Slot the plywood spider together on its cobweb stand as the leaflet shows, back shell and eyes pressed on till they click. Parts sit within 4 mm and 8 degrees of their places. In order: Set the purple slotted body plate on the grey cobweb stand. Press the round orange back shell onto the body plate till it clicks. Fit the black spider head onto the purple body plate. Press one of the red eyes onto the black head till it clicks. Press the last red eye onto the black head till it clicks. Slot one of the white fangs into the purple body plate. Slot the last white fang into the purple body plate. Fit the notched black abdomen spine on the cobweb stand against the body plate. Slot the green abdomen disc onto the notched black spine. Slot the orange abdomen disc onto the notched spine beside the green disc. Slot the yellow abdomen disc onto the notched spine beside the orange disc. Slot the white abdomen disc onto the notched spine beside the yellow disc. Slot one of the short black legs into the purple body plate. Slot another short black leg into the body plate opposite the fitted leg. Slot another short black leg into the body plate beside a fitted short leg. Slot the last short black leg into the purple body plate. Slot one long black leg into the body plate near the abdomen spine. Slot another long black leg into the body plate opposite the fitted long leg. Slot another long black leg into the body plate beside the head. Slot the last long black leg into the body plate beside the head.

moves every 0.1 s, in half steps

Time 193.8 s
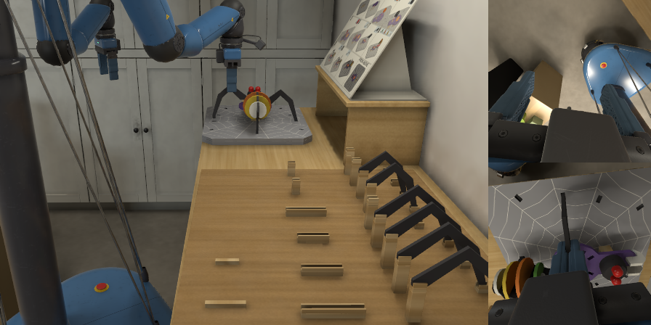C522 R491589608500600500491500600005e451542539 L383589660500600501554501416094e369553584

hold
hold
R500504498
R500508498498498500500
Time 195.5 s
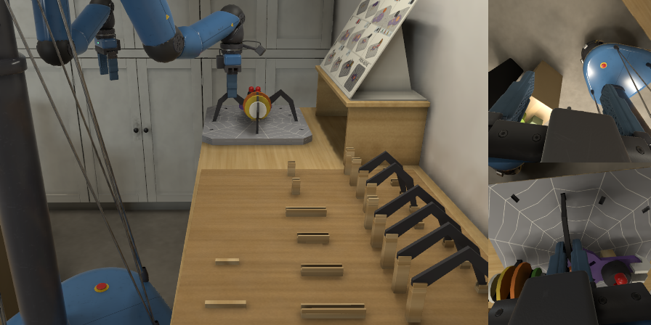C522 R491593608500600499490501599017e451542539 L383589660500600501554501416094e369553584

R500500500
hold
R498498500
R498494500
R500480500
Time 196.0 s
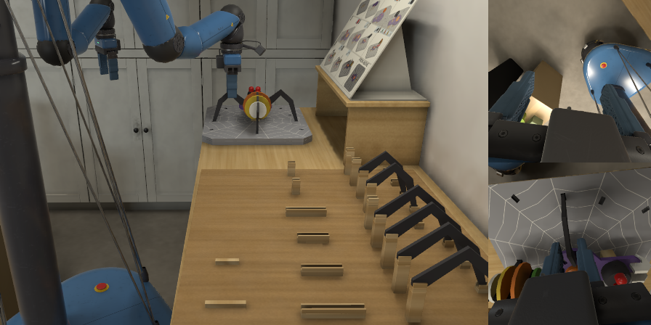C522 R491593608500600499490501599022e451542539 L383589660500600501554501416094e369553584

R502462500
R503442494
R508430487
R518432471509506494500
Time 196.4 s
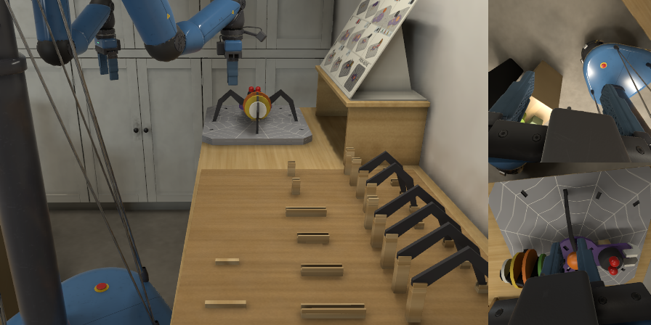C522 R492581606500600500490500599022e452541540 L383589660500600501554501416094e369553584

R529444452518514489500
R543462431518528489500
R552476416514542492500
R560492403511556498500
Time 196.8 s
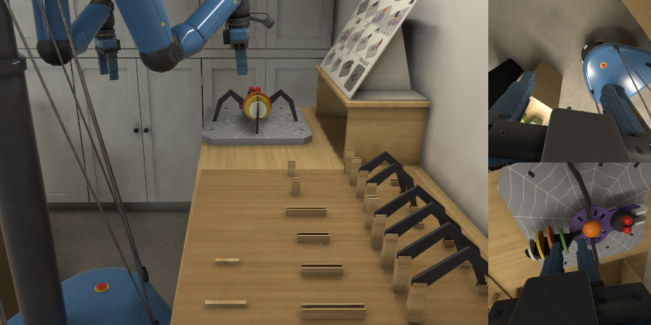C522 R501571592509599511510488599022e450546528 L383589660500600501554501416094e369553585

R568502396508568501500
R568508395506576503500
R566510394505582505500
R566510396505586507500
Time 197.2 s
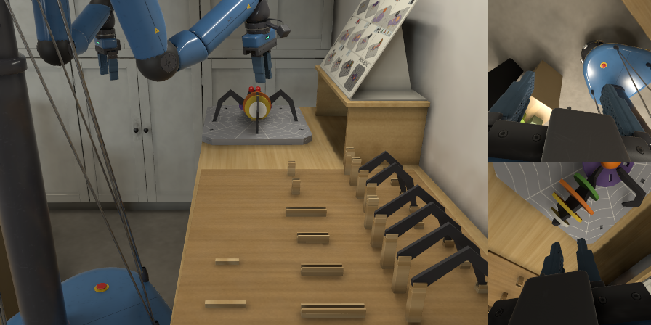C522 R515572569513599511562483577022e451549518 L383589660500600501554501416094e369553584

R565510398504588509500
R563510400504590509500
R562508404503590507500
R562508406502588509500
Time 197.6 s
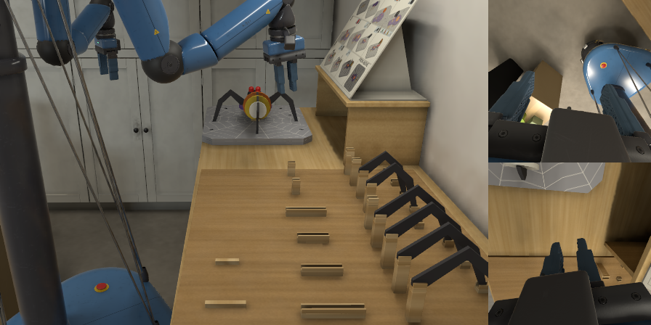C522 R529574547512599506597487519022e455548513 L383589660500600501554501416094e369553584

R560510405504588509500
R560510403502588509500
R560508403500588510500
R563508400499588514500
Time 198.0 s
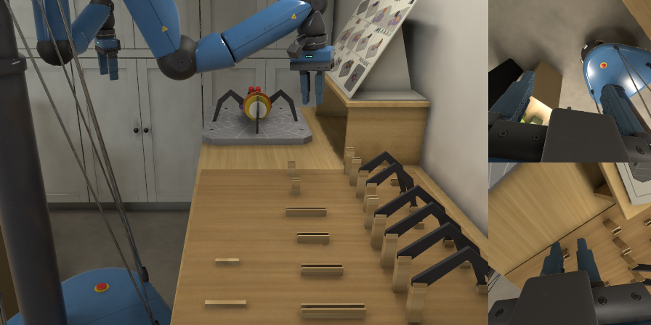C522 R543576525507600502588495453022e465545509 L383589660500600501554501416094e369553584

R565508398499588516500
R568508397500586510500
R568510395500580502500
R566510394498572498500
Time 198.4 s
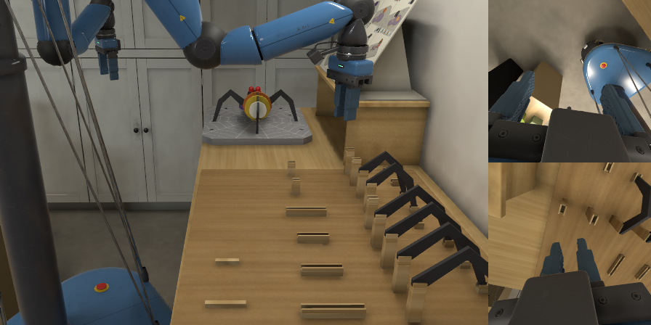C522 R558579502499600501541501409022e480537501 L383589660500600501554501416094e369553584

R563510398498562498500
R555512412498548498500
R545514433498534500500
R531514455498520500500
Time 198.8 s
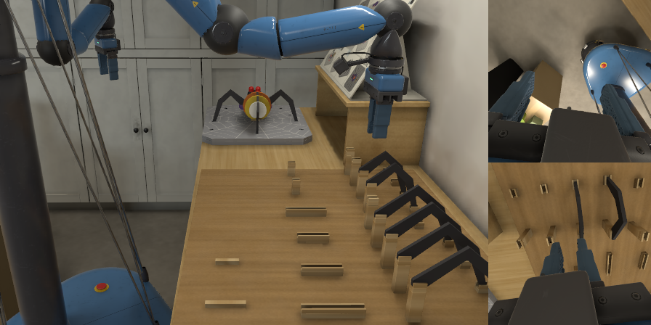C522 R570582482499600500503500400022e491528493 L383589660500600501554501416094e369553584

R519514475
R508508489
R500500498500500498500
R500498502
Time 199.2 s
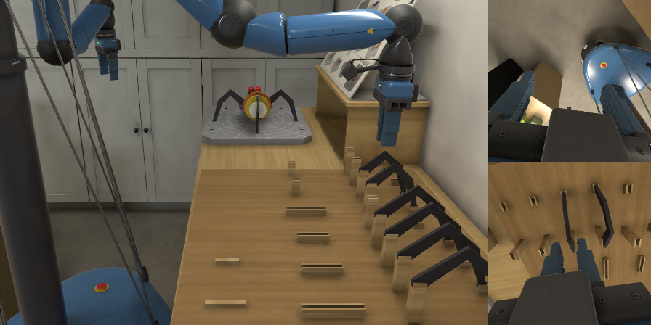C522 R572583479500600500499500400022e493525491 L383589660500600501554501416094e369553584

hold
hold
hold
R500516500
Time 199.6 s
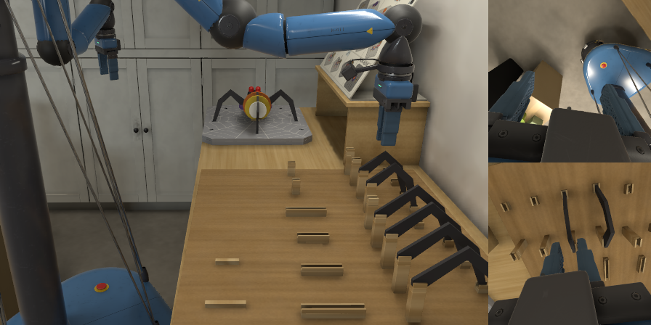C522 R572584479500600500499500400022e493526491 L383589660500600501554501416094e369553584

R498532500
R498538500
R498536500498498500500
R500528500
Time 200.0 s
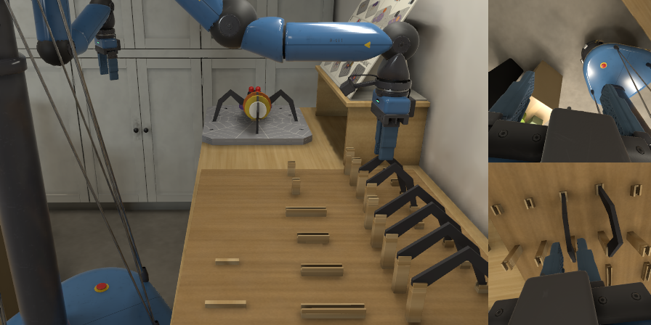C522 R572591479500600500500500400022e493525491 L383589660500600501554501416094e369553584

R500518500500500500500
R500508500
hold
hold
R500498500500500500478
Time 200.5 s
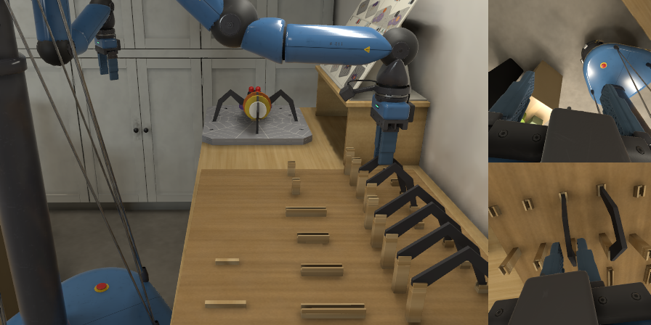C522 R572594479500600500500500400022e494525491 L383589660500600501554501416094e369553584

hold
R500500500
hold
hold
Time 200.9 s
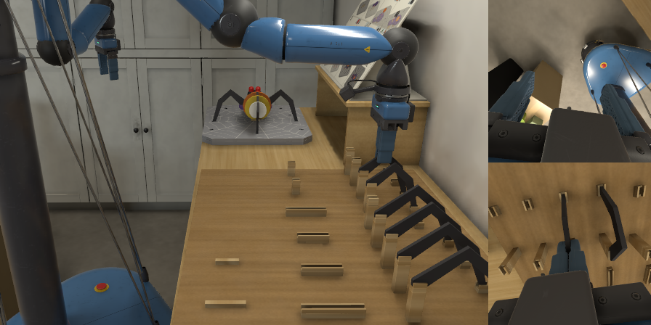C522 R572594479500600500500500400005e494525491 L383589660500600501554501416094e369553584

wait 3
R500498500
R500494500
R500480500
R498464500
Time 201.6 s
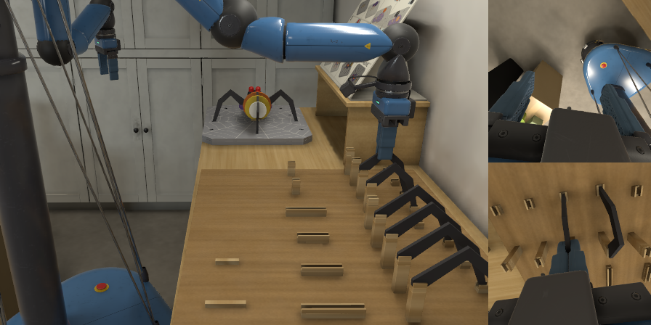C522 R572591479500600500500500400005e494525491 L383589660500600501554501416094e369553584

R493438505
R484418509500498500500
R470420521500492500500
R451434534500482500500
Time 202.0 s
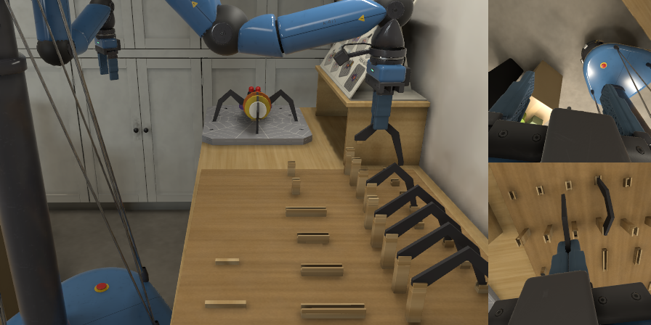C522 R567575482501600499505499400005e490529492 L383589660500600501554501416094e369553584

R434460547499474494500
R423480555497468485500
R411490563496460479500
R402492569496452479500
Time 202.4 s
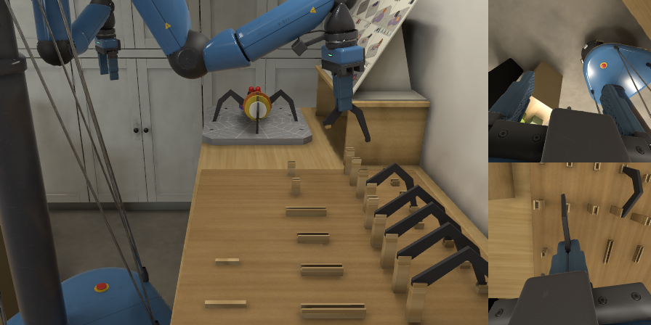C522 R549570495514599499531494405005e471542498 L383589660500600501554501416094e369553584

R397494573495444483500
R400494577493440484500
R406494582492438488500
R413492588494434491500
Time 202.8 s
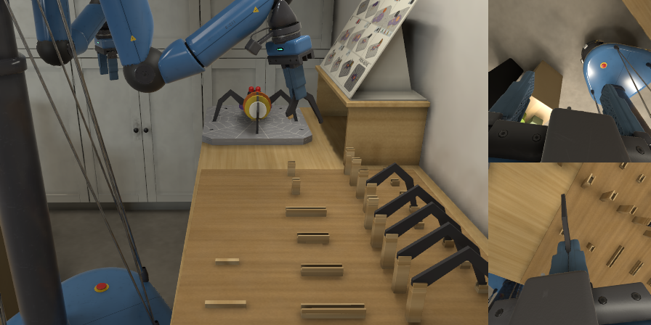C522 R530568510525597501564485425005e447551503 L383589660500600501554501416094e369553584

R422492595493432493500
R428492603493430495500
R435490608493428495500
R443490612493428493500
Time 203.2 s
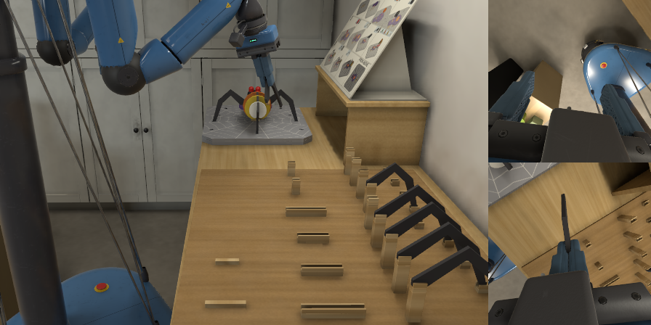C522 R513566535527596510594476475005e435553503 L383589660500600501554501416094e369553584

R452490615493428493500
R460490619495430493500
R468488622495430493500
R471488623493432493500
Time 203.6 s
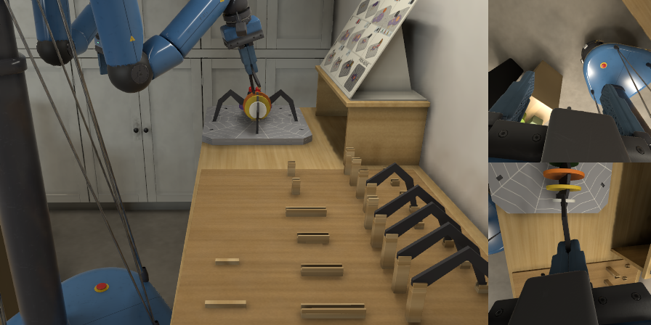C522 R504563561525595519591470527005e437552507 L383589660500600501554501416094e369553584

R473488623493434495500
R473488625493436495500
R473488625493440495500
R473488623493444495500
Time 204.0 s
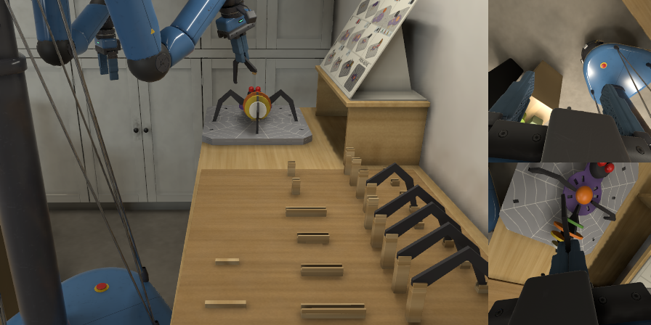C522 R498561589519595523568470567005e445549520 L383589660500600501554501416094e369553584

R475490615492452499500
R477494606489460502500
R482516588485468505500
R485542570478474510500
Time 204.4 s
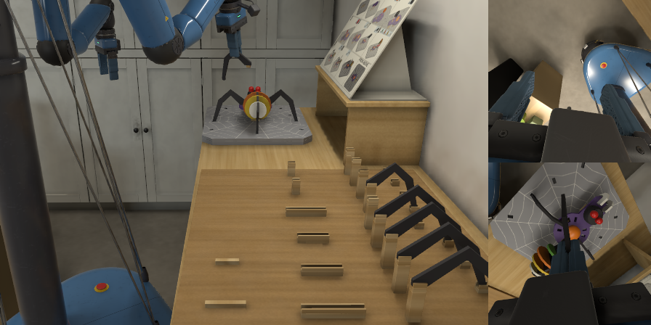C522 R494563610511598517546480586005e451543537 L383589660500600501554501416094e369553584

R489568551473482515500
R492590535470490517500
R496592522482496511500
R498582510
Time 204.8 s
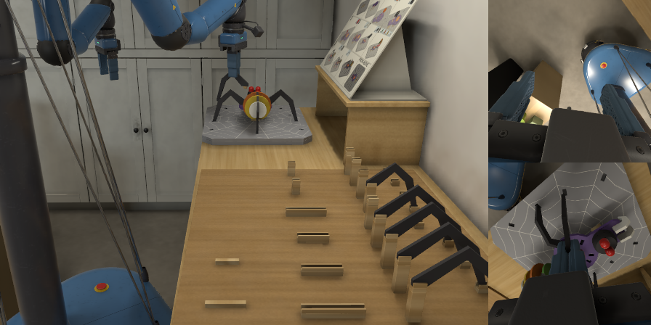C522 R493581617500600500541500591005e455536547 L383589661500600501554501416094e369553584

R497560504500500500500
R498538500
R500520500
hold
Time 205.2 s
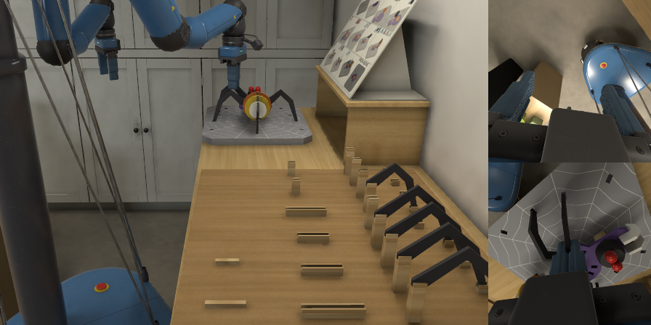C522 R492589617500600500541500591005e454536547 L383589660500600501554501416094e369553584

hold
hold
R500500500
R500504500
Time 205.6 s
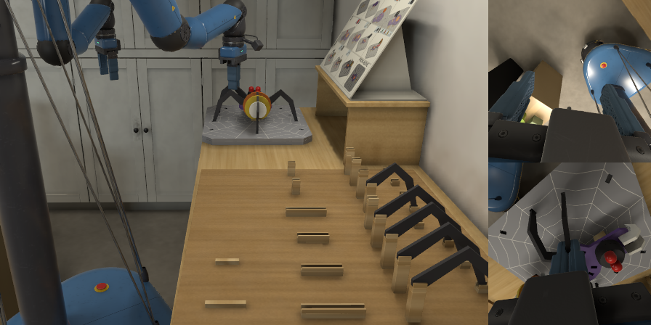C522 R492589617500600500541500591005e454536547 L383589660500600501554501416094e369553584

R500506498500500502500
R500508498
R500510500
R500510500
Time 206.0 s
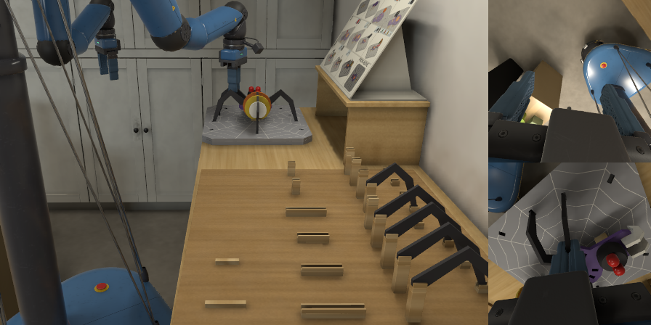C522 R493591617499600500541501591005e454536547 L383589660500600501554501416094e369553584

R500510500
R500510500
R500510500
hold
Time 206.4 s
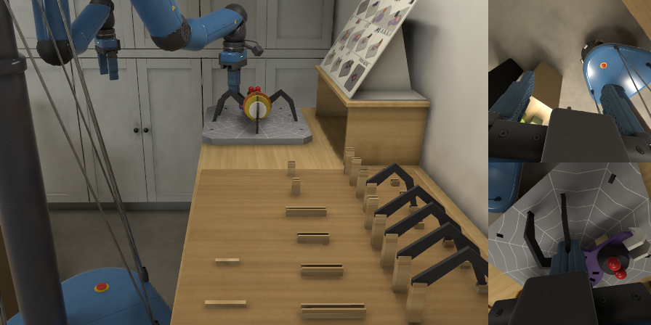C522 R493593617500600500541500591005e454536547 L383589660500600501554501416094e369553584

hold
hold
R500502500500500500517
R502500500
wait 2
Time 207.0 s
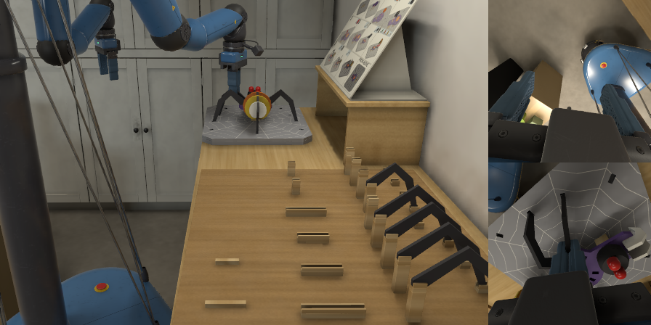C522 R493593617500600500541501591005e454536547 L383589660500600501554501416094e369553584

hold
hold
R500498500
R500494500
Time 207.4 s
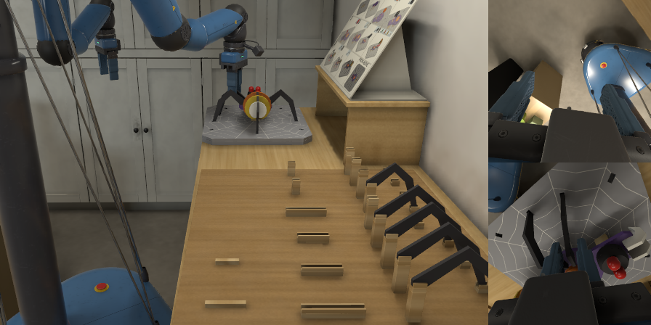C522 R493593617500600500541500591022e454536547 L383589660500600501554501416094e369553584

R500480500
R500466500
R501448496
R504432491
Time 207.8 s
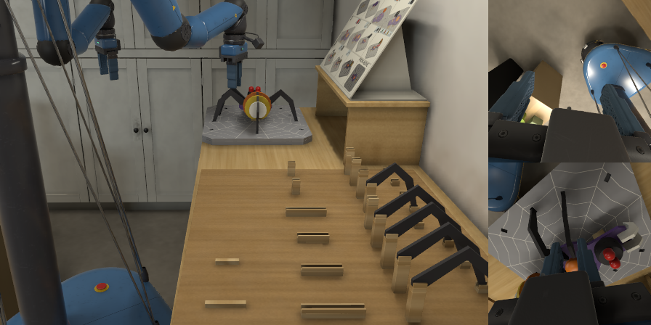C522 R493585617500600500541500591022e455536547 L383589660500600501554501416094e369553584

R513434476500502500500
R522444459500506500500
R531460441509514496500
R538472424518524491500
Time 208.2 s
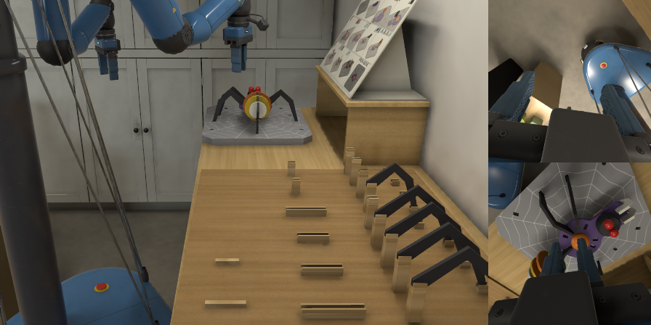C522 R498573608502600503546496589022e455539542 L383589661500600501554501416094e369553584

R546484407518534493500
R549494397513542496500
R552504394508548499500
R554510394506552503500
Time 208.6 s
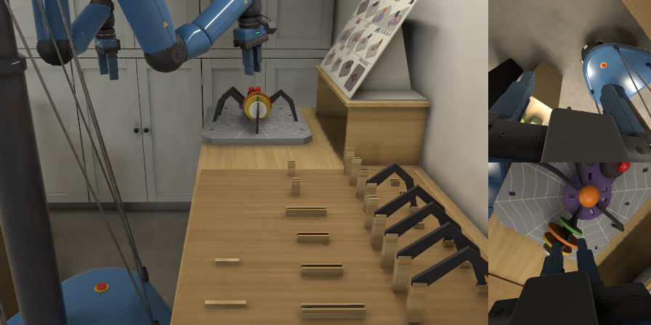C522 R508571586508599513571485569022e453546526 L383589660500600501554501416094e369553584

R554510394505558505500
R554510394505560505500
R556510394505562507500
R556508394504566509500
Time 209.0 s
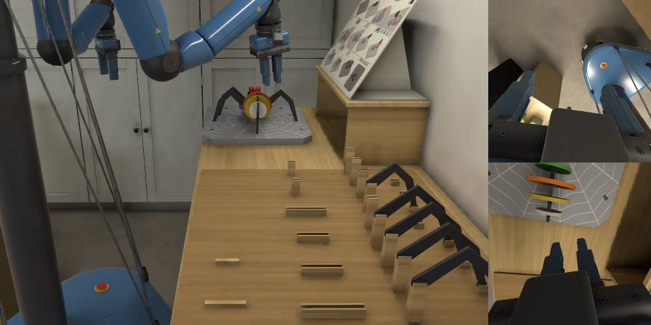C522 R520573563510599514594487530022e453548516 L383589660500600501554501416094e369553585

R554510394504568509500
R556510394504568509500
R556508396502568511500
R556508394502568511500
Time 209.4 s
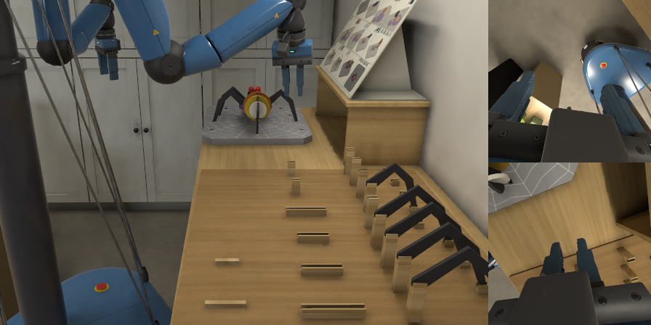C522 R533575539509599513597494478022e457548510 L383589660500600501554501416094e369553584

R558510393502568509500
R558508393503568507500
R556508394502568502500
R556508392502566498500
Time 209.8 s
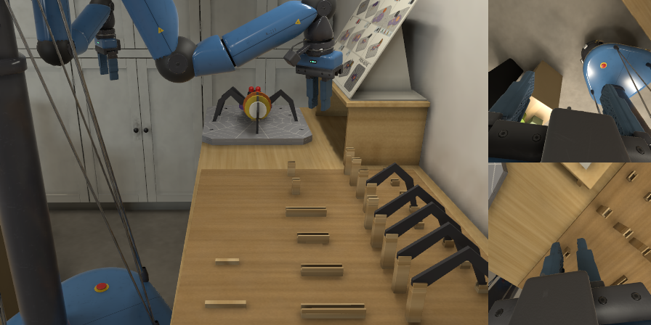C522 R544576519509599512578500437022e464546504 L383589660500600501554501416094e369553584

R556506392501562496500
R556506392501558496500
R558508393501556494500
R556510392501552494500
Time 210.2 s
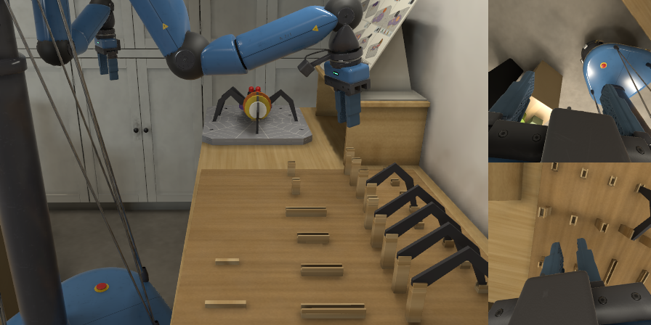C522 R556578494515599508540501408022e472542496 L383589660500600501554501416094e369553584

R554510394499546496500
R553510400498540498500
R544510417498530498500
R535512433499522496500
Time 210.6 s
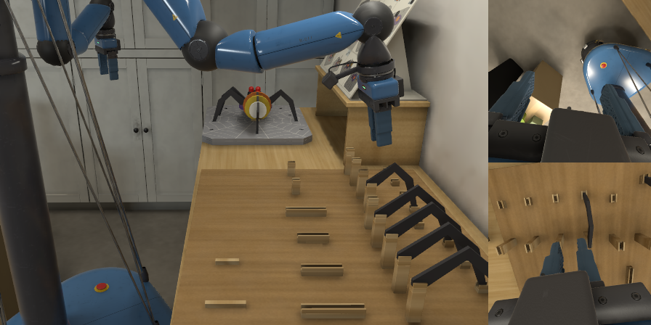C522 R569581470519598502505501400022e481536488 L383589660500600501554501416094e369553584

R524514456498512498500
R513512476
R506506491498500498500
hold
